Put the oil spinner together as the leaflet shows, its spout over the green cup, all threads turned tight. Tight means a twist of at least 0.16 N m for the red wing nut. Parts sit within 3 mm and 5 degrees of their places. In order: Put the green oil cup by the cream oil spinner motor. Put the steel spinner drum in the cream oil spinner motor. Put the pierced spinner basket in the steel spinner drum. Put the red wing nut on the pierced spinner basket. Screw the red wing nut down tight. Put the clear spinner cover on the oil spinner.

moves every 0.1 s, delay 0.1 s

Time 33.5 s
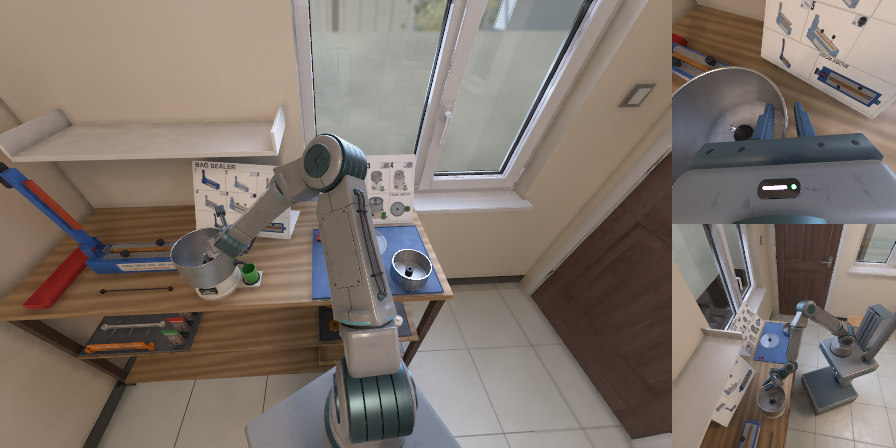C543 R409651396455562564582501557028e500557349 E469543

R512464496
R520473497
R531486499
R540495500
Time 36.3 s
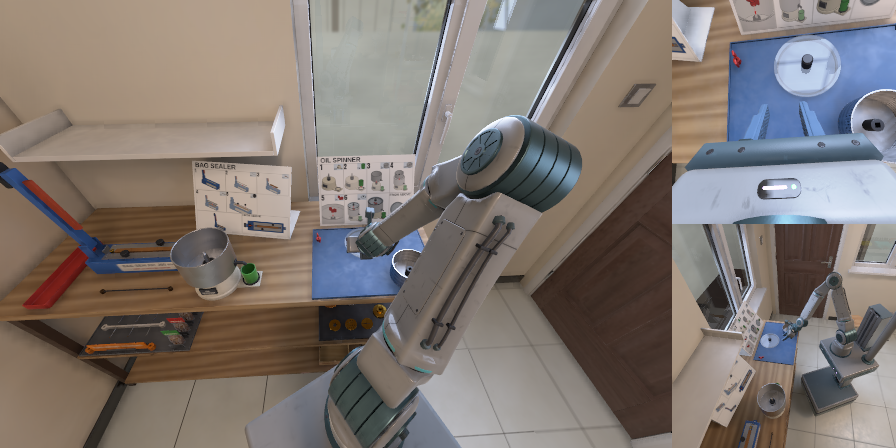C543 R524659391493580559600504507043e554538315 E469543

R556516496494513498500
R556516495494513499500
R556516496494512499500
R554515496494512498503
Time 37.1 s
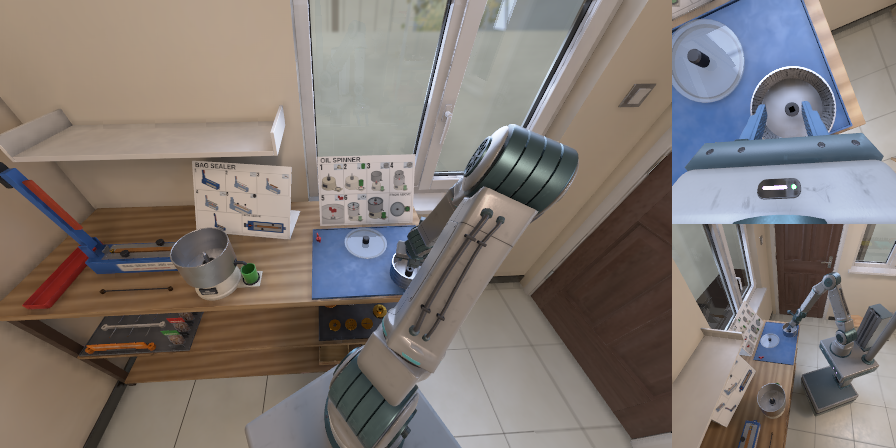C543 R567671387511589544597501474050e557541318 E469543

R500500499
hold
R500502500
R501512500
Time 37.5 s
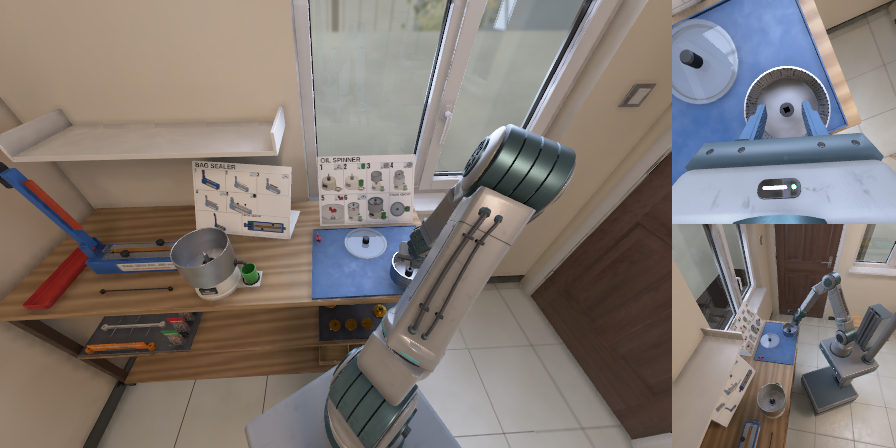C543 R568671387512589544596500474050e557542319 E469543

R503523500
R503526500500501500500
R501524500
R500521500
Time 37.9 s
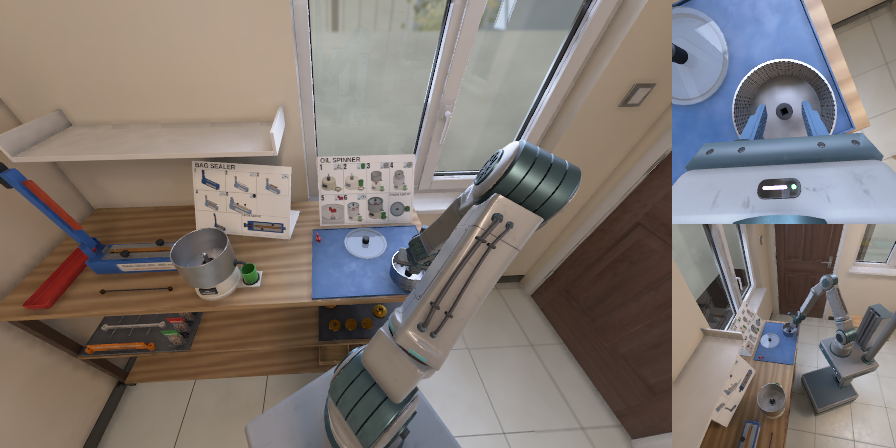C543 R568680387512589543596500473050e565548321 E469543

R500519500
R500512500
hold
R500500500
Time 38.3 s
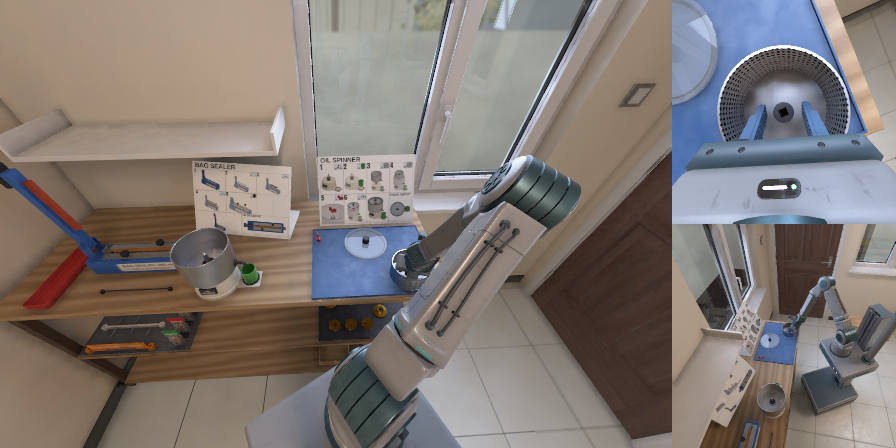C543 R568687387512589543596500473050e571555324 E469543

hold
R500500500500500500464
hold
hold
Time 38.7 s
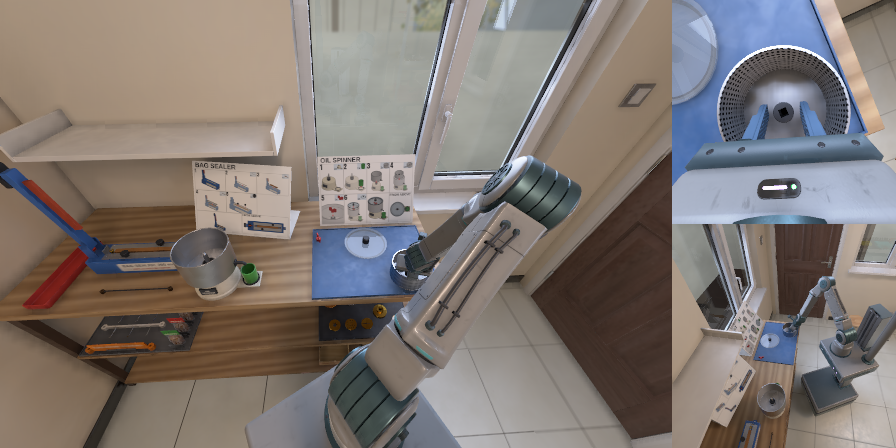C543 R568687387512589544596500473029e571555324 E469543

hold
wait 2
R492486503500497500500
R482472507500495500500
R469466512500491500500
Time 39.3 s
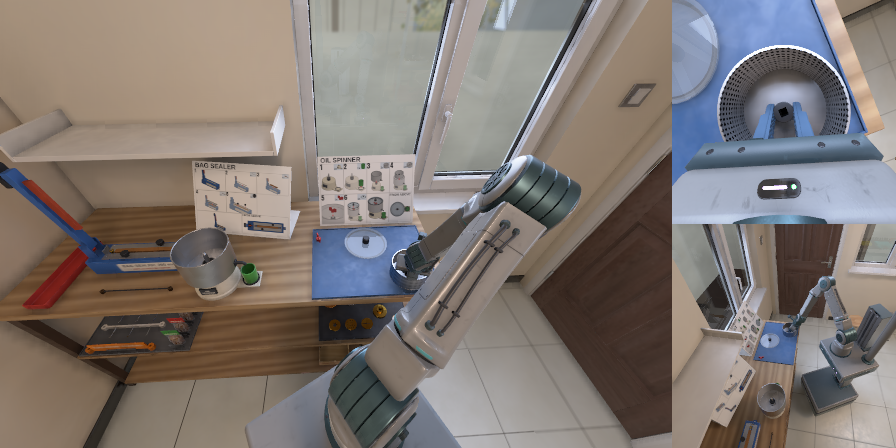C543 R567685387511589544597500475025e569554323 E469543

R459468515500488500500
R455470518500487500500
R454470518500487500500
R454470518500487500500
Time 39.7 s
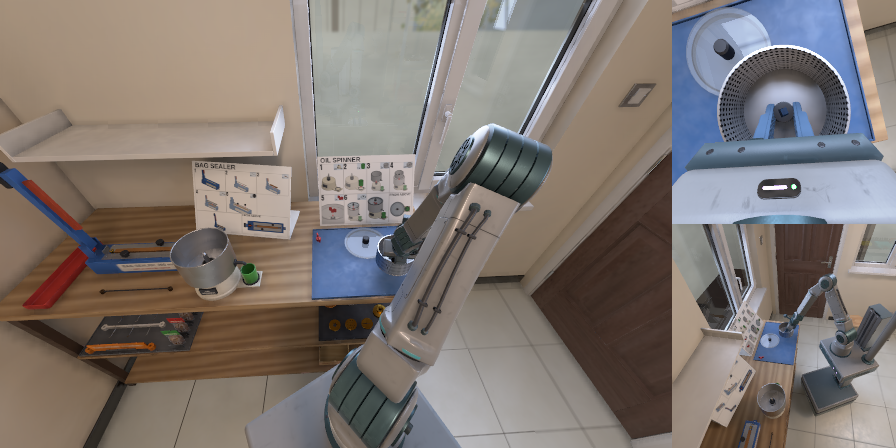C543 R552672393504589545599500490025e552542324 E469543

R455470517500487500500
R455470517500487500500
R454470517500487500500
R454470518501487500500
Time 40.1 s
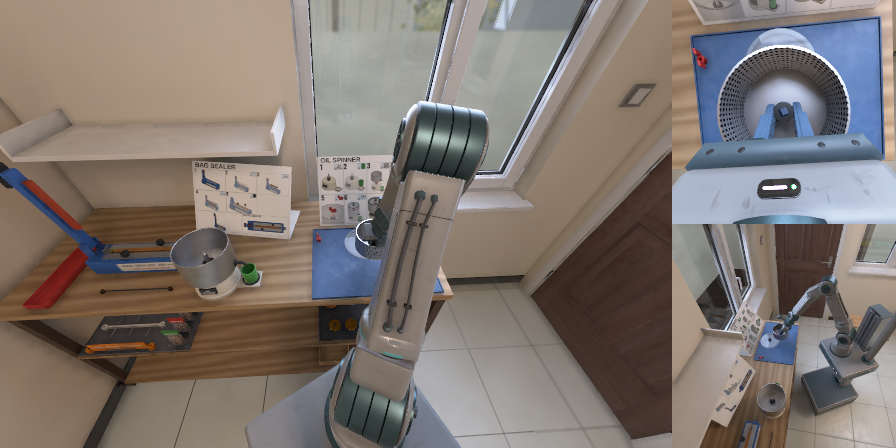C543 R533659401496589545600500509025e530535323 E469543

R455470517501487500500
R456470517500487500500
R455471517500487500500
R453473515500487500500e485499496
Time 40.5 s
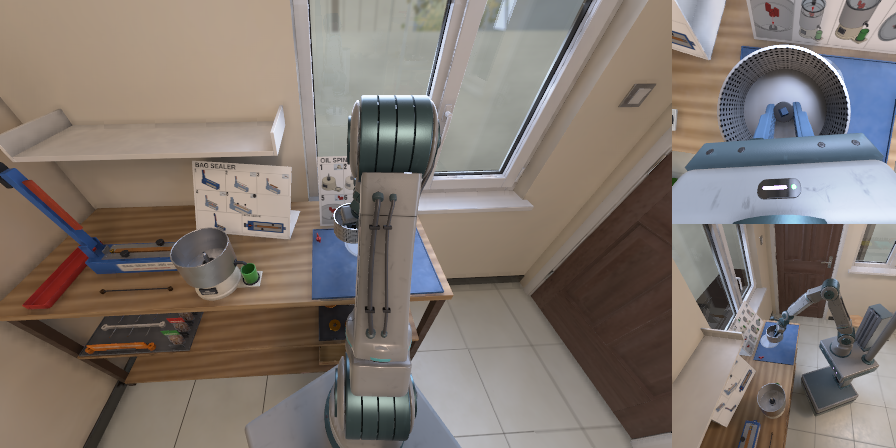C543 R514647408487589544596500528025e516532321 E469543

R453476512500487500500
R451480509500487500500
R449484507500487500500
R447489504501486500500
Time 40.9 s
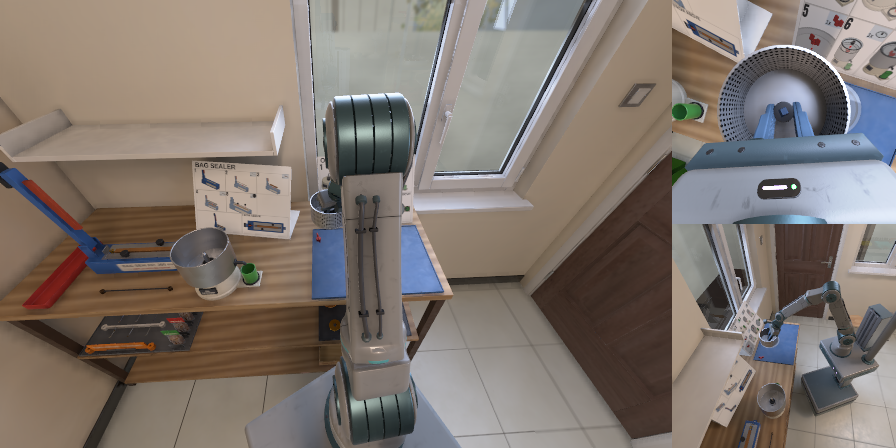C543 R494636414480589540589500545025e509532319 E469543

R447493501501486501500
R446497496500487501500
R445499493500487500500
R446500489500487500500
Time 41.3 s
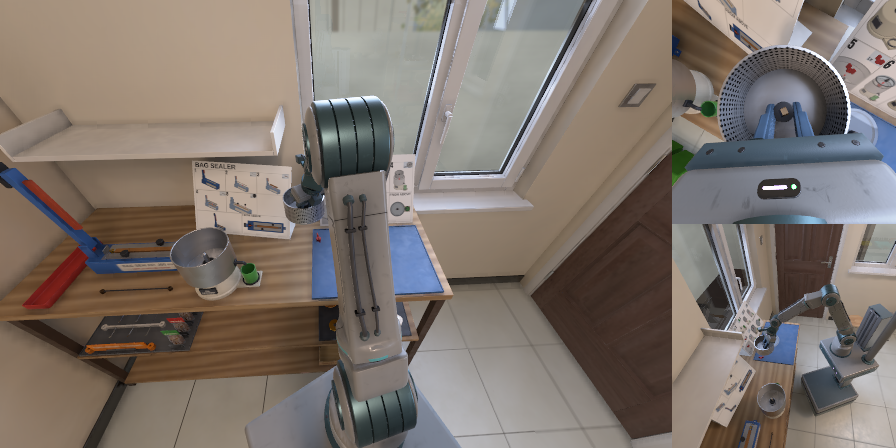C543 R472633414472589536579500562025e503533321 E469543

R448500484500487500500
R450501480500487500500
R451501475500487500500
R453502471500487501500e492500497
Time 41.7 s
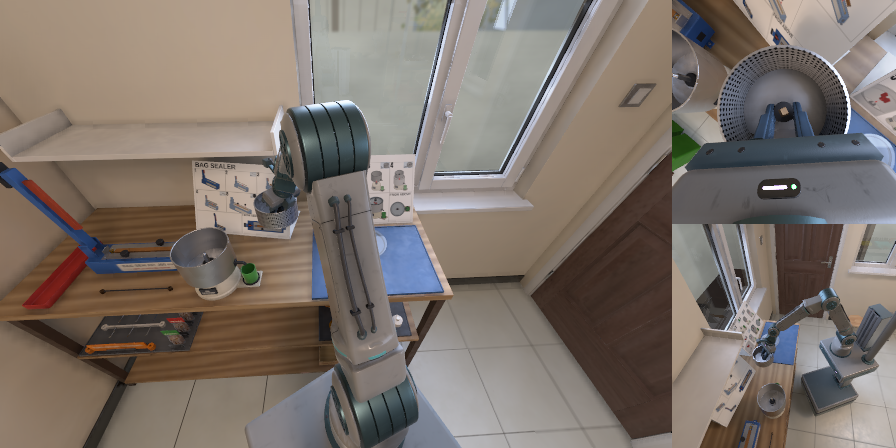C543 R450634408466589530565500576025e497535321 E469543

R455503468500487501500e493500497
R456503466500487501500e491500496
R455503465500487500500e488501495
R455502464500487500500
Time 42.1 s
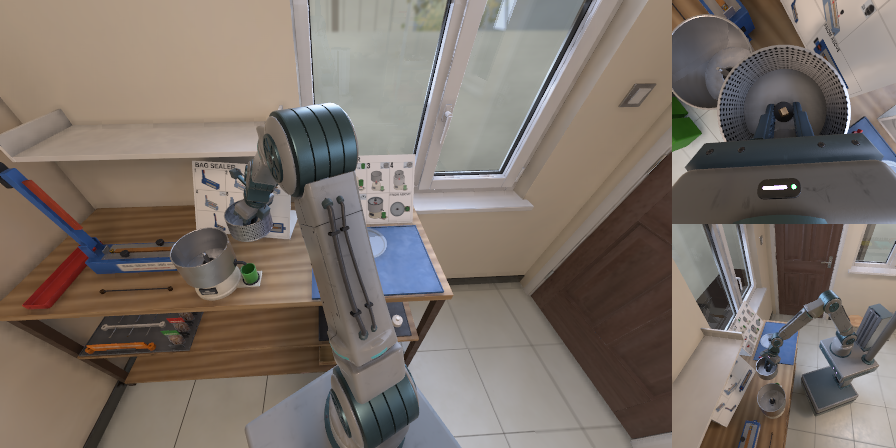C543 R430635396461589523550500587025e492535320 E469543

R456502465500487500500
R458502467500487500500
R463503471500489500500
R478502482500493501500
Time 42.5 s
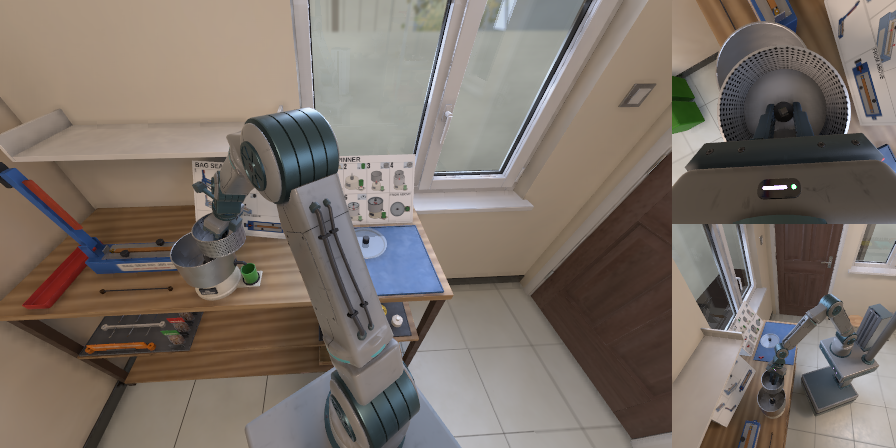C543 R411637381458589515532500595025e486536318 E469543

hold
R501498500
hold
hold
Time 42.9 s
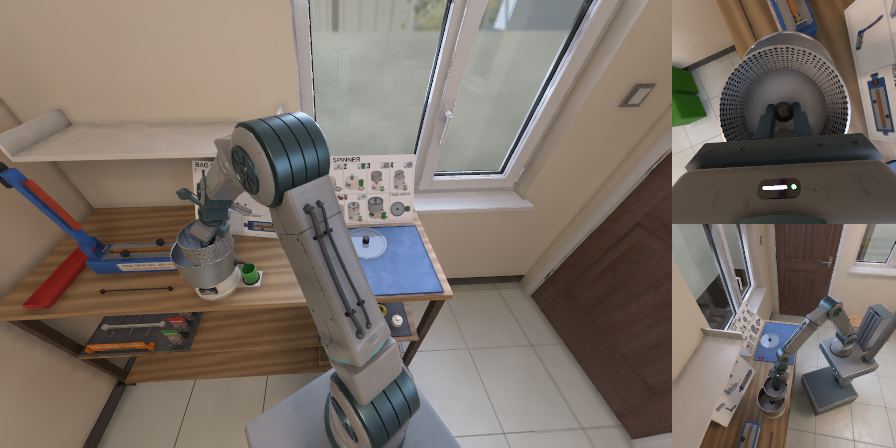C543 R406637377456589512526500596025e484537318 E469543

hold
R487500506
R475502511
R471508512
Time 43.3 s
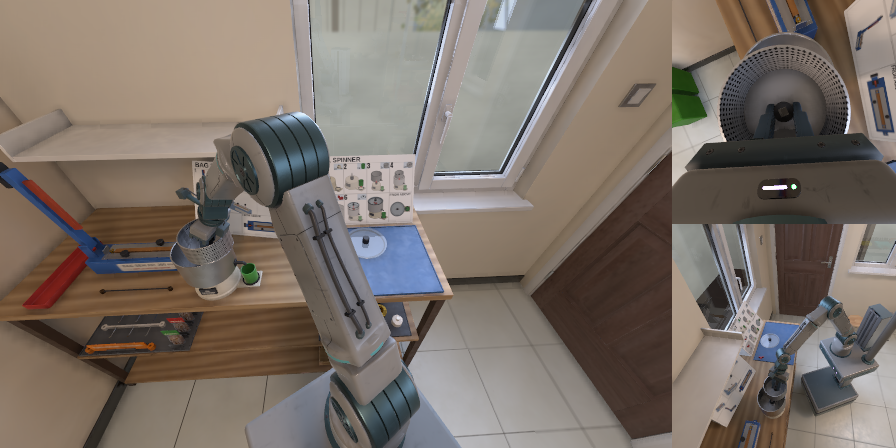C543 R404637378456589512527500596025e483537319 E469543

R477512509
R488519505
R496525502
R500522500
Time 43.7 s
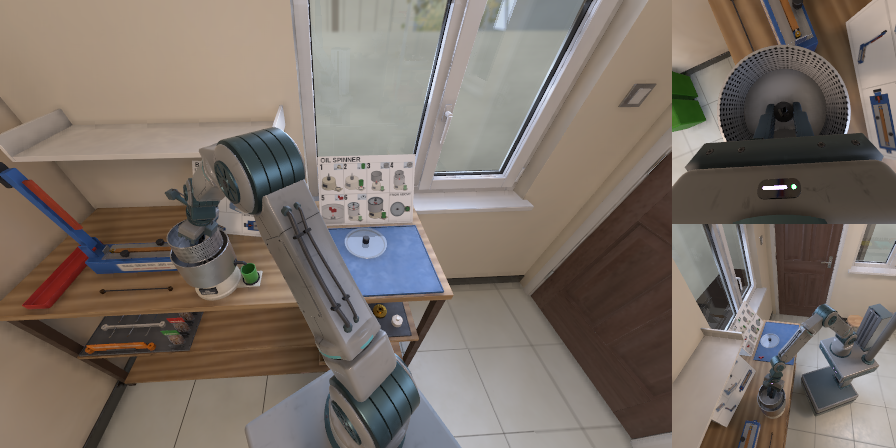C543 R394643381456589512527500596025e475544323 E469543

R501515500
R501511499
R501511499
R500507500
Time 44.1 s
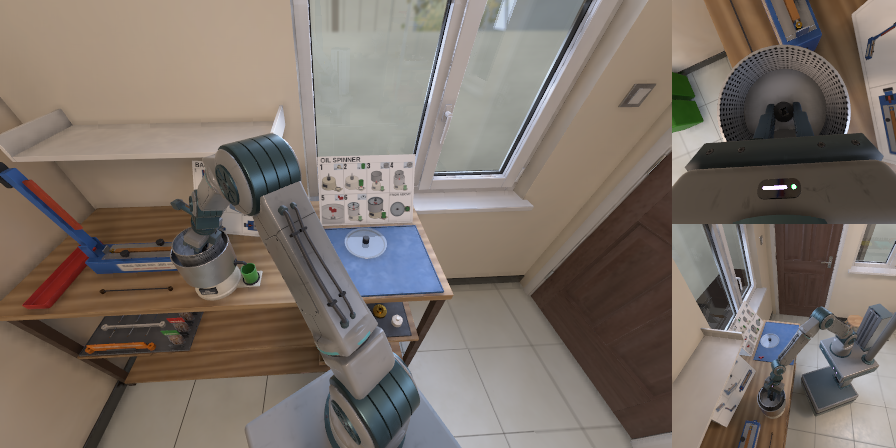C543 R394650381456589512527500596025e474547326 E469543

hold
hold
hold
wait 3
R499509500
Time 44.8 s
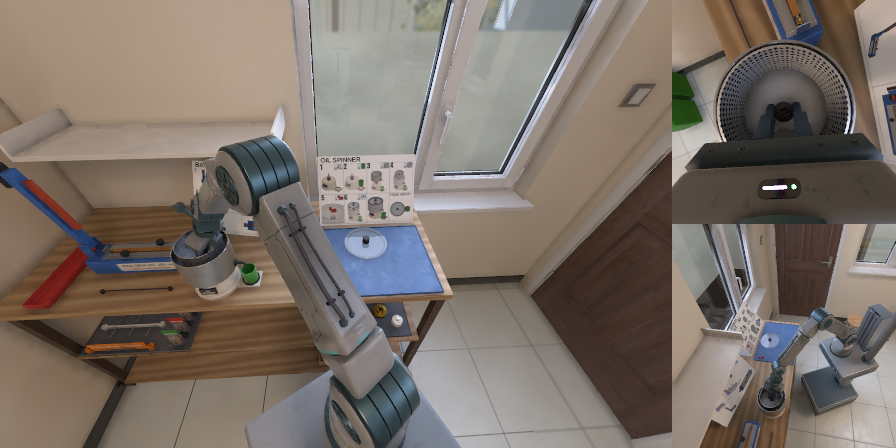C543 R394652381456589512527500596025e473548327 E469543

R499517500
R499522501500500500500
R499515501
R499508500
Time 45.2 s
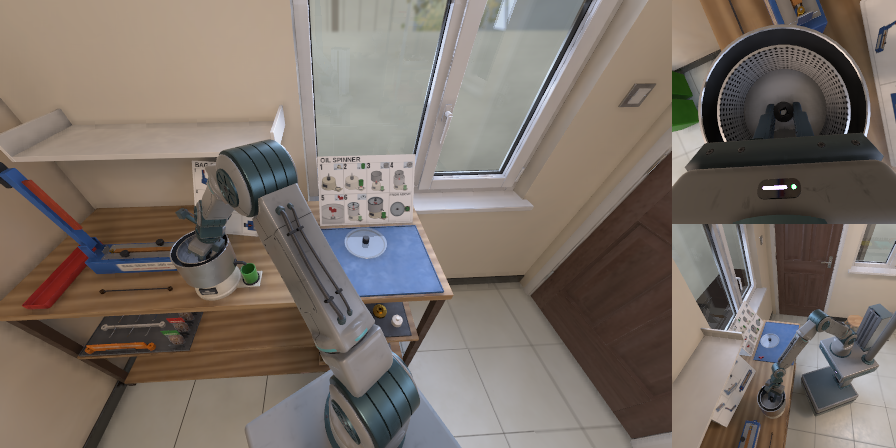C543 R394659381456589512526500596025e472550329 E469543

hold
hold
R499503500500500500522
hold
hold
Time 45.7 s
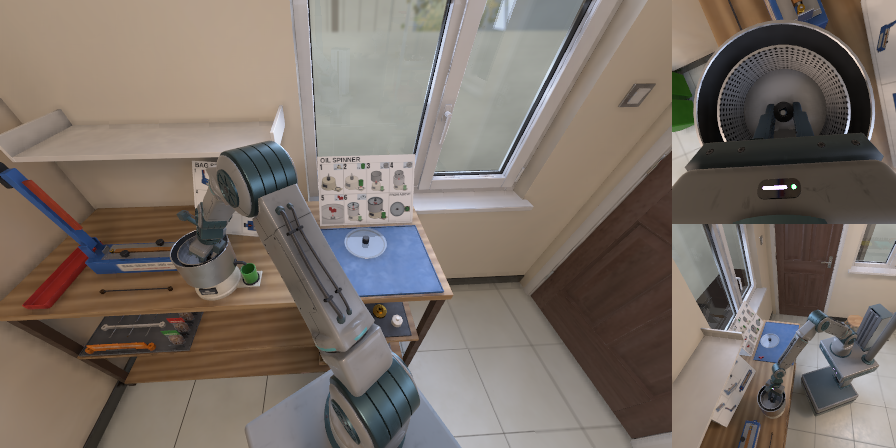C543 R394659381456589512527500596027e471551330 E469543

hold
R501495501
R500479501e506491494
R500462500e509483486
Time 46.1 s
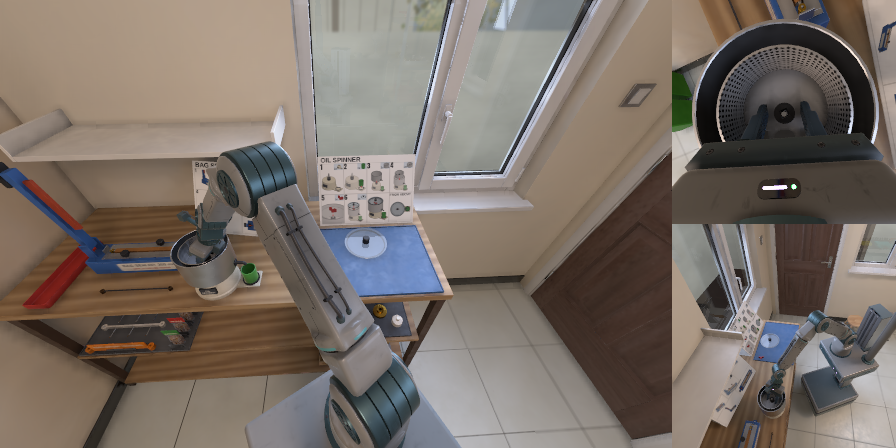C543 R394660381456589512527500596047e471551330 E469543

R501452499e510480482
R500454499e509483482
R500471500e506490489
hold
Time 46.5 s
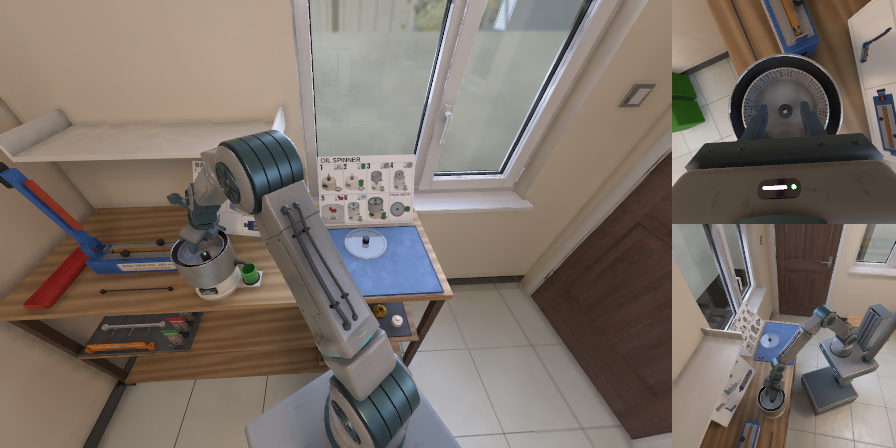C543 R394642381456589512527500596047e475544323 E469543

hold
hold
hold
hold
R521498512500497497500
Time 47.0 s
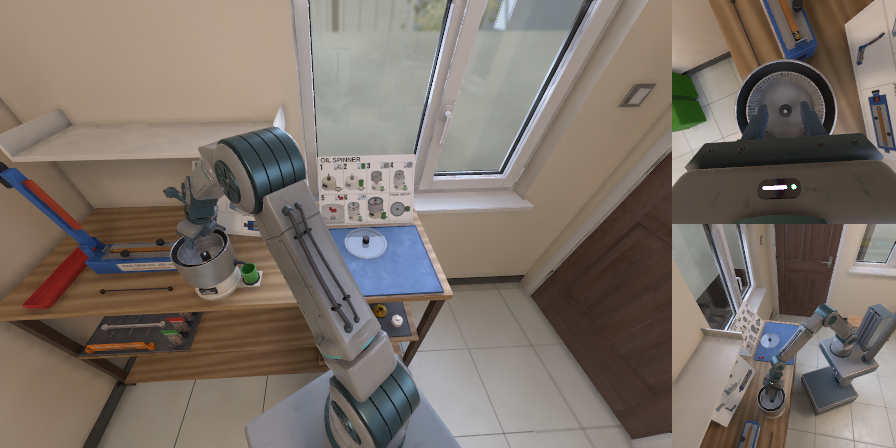C543 R394640381456589512527500596047e476543322 E469543

R542496524499493494503
R553494530499491494500
R552495529499491494500
R551496528499492493500
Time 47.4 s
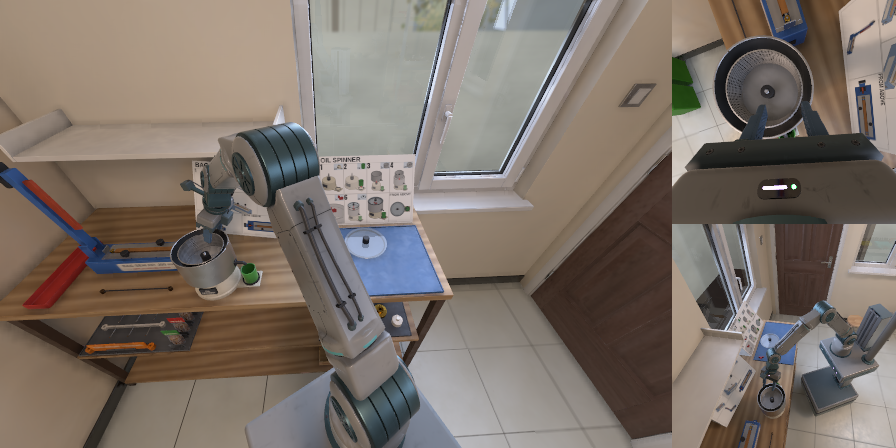C543 R408638389461592508519499598050e482542326 E469543

R551496529499492493503
R552497529499491493500
R551499528499491493500e518506516
R550502528500492493500
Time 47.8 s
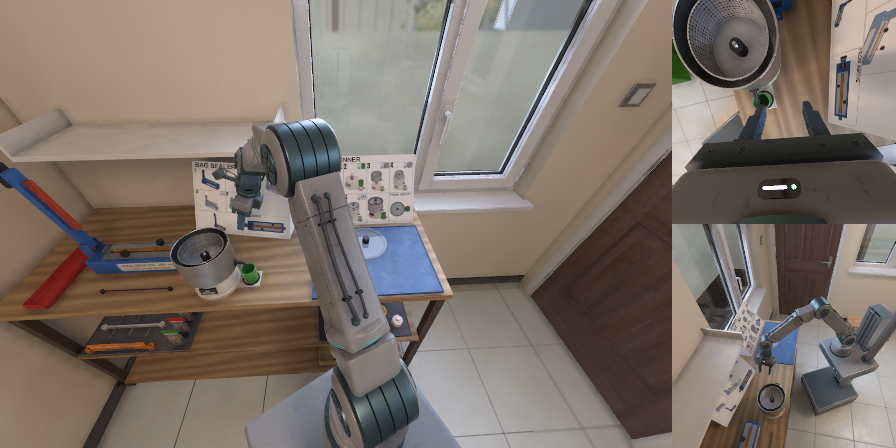C543 R429636401469595502506499600053e489543331 E469543

R550506528500492493503
R547515526500492493500
R542525524500492493500
R537535521501491493500
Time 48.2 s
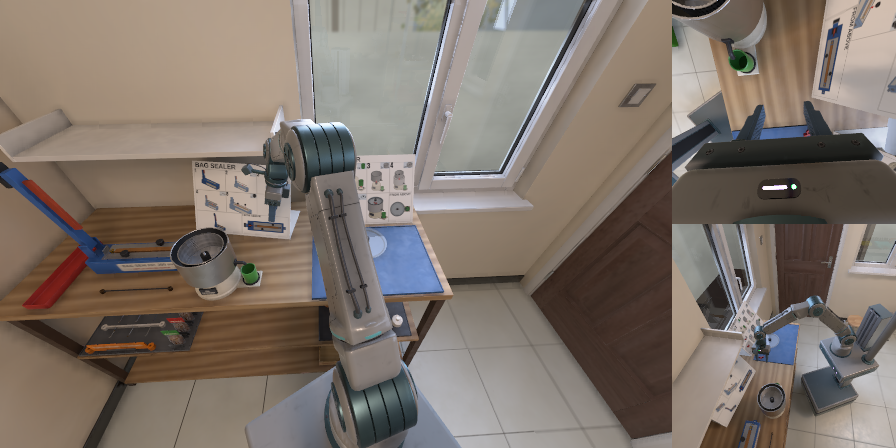C543 R450639412479598499494500600056e495547339 E469543

R535541520501491494500
R534544519502492494500
R534545519502492493503
R532545518502492493500
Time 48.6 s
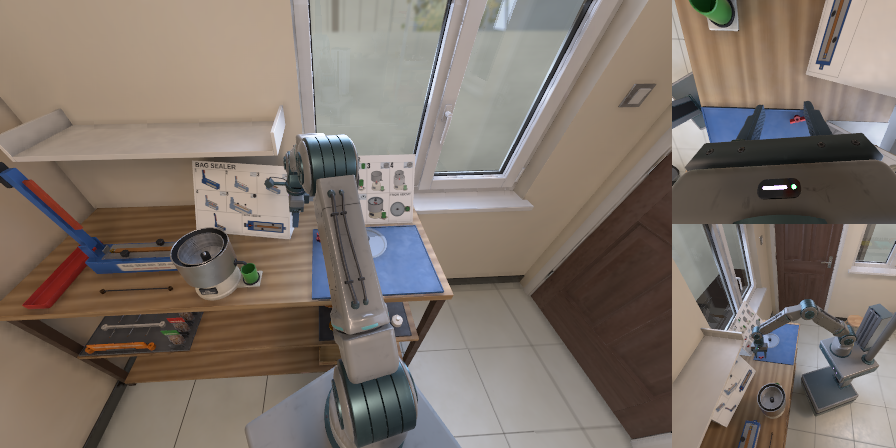C543 R466656421488599498482500598056e497556348 E469543

R532544519502492494500
R531540517501492494500
R525534514501494495500e506524516
R514520508501496497500
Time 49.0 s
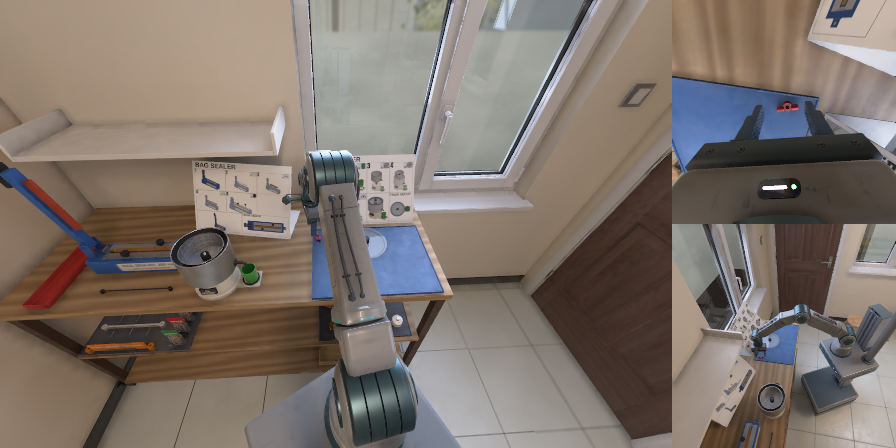C543 R479674428497600499470500595059e498568357 E469543

R506507503
hold
hold
R501509500501501500500
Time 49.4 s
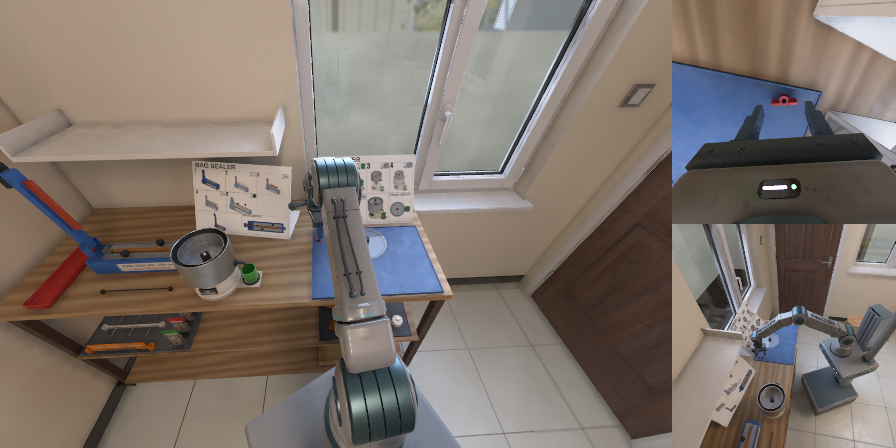C543 R483679431500600499466501594059e500572359 E469543

R503518501501502500500
R503521500
R501518501
R500510500
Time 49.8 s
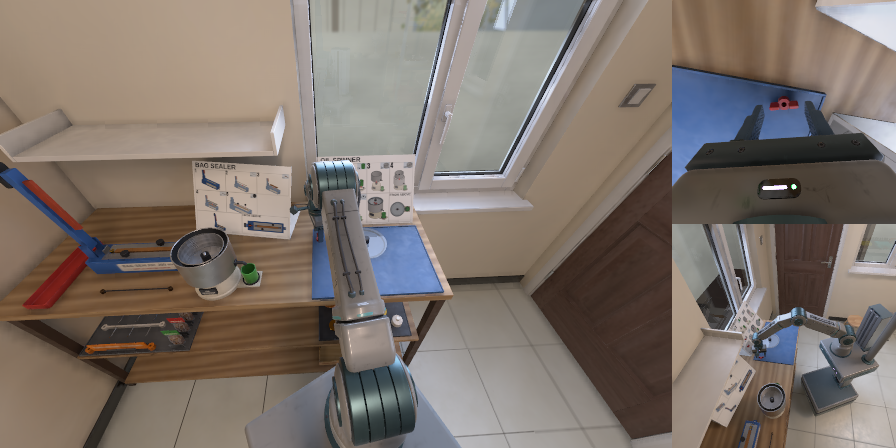C543 R484685431500600500468500595059e499575361 E469543

R500504500
hold
hold
R500499500500500500480
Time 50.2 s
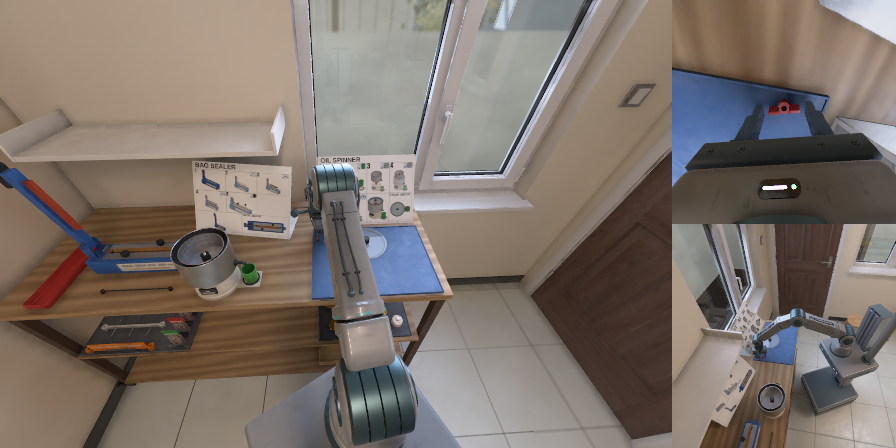C543 R484688431500600500468500595059e499576362 E469543

hold
hold
hold
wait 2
R496486498500492500500
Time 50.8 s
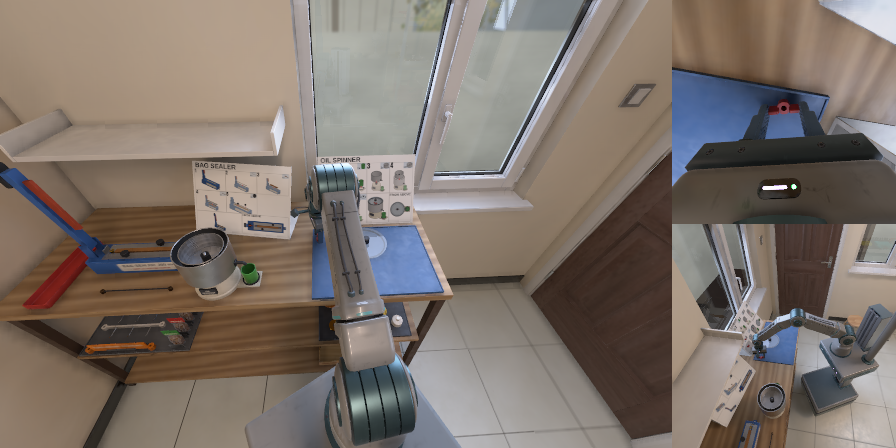C543 R484688431500600500468500595043e499576361 E469543

R491473495500482500500
R486467491500470500500
R483471489500461500500
R480473489500457500500
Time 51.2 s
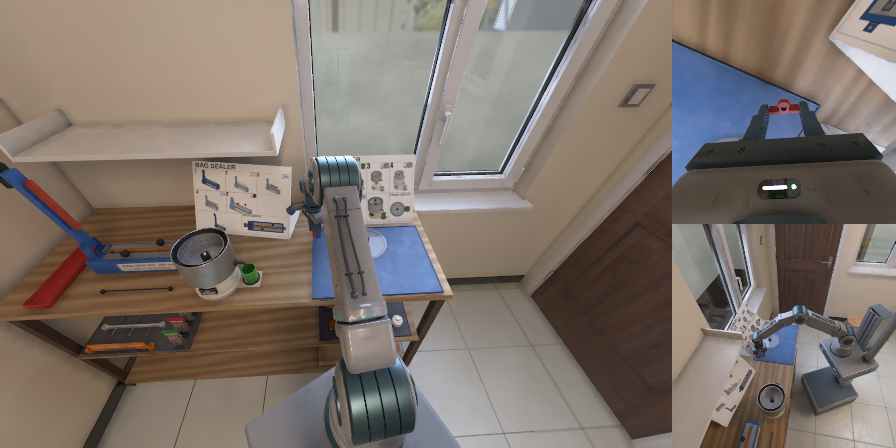C543 R480677428500600501440500580043e500570359 E469543

R480473488500457499500
R480473488500457499500
R480473489499456500500e507489493
R480473489499456500500e508490494
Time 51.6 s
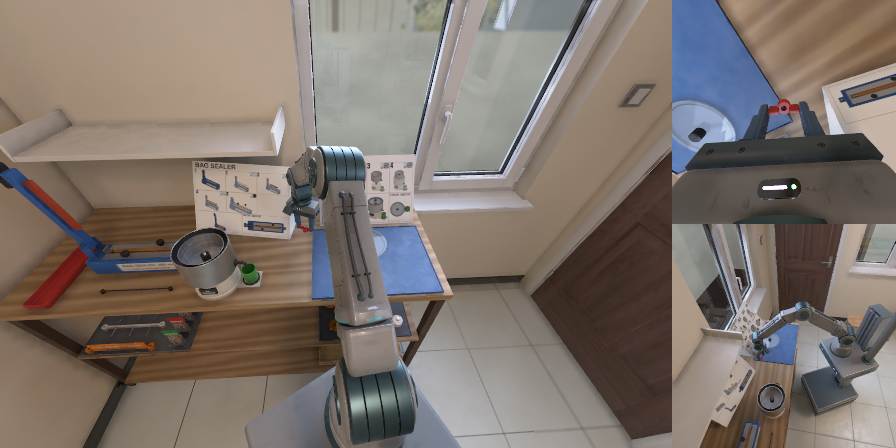C543 R471666423500600501404500528043e501563354 E469543

R480473489500457500500e506490493
R479473488500457500500e504490493
R479473488500457500500e504491494
R480473489500457500500
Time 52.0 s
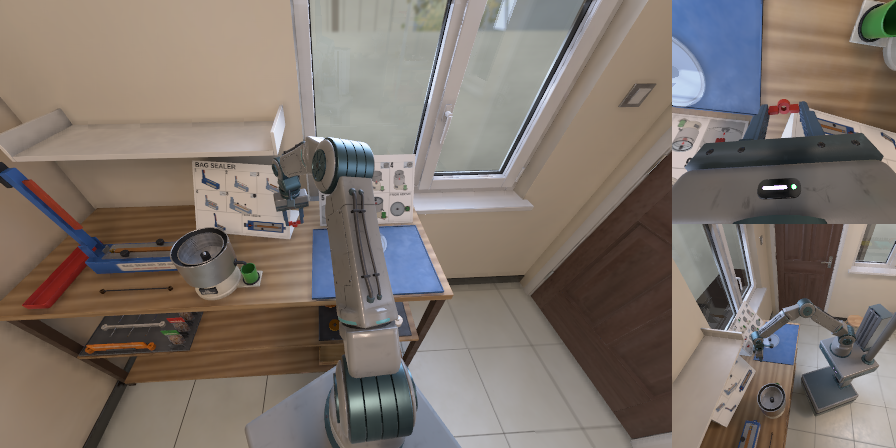C543 R462654419500600500406500466043e504558351 E469543

R480474488500456500500
R479475488500456500500
R478477488500457500500
R477480487500457500500
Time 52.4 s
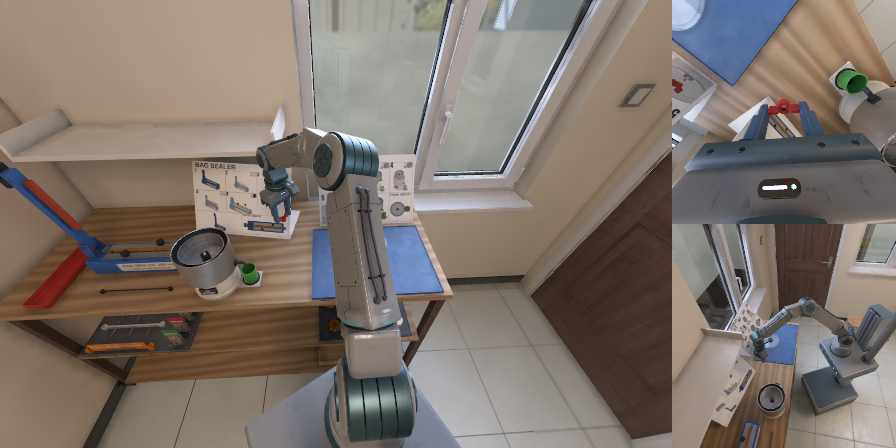C543 R454644414500600500445500416043e505555349 E469543

R476484486500456500500
R474487485500456500500
R473490485500457500500e496505503
R472493484500457500500e495507504
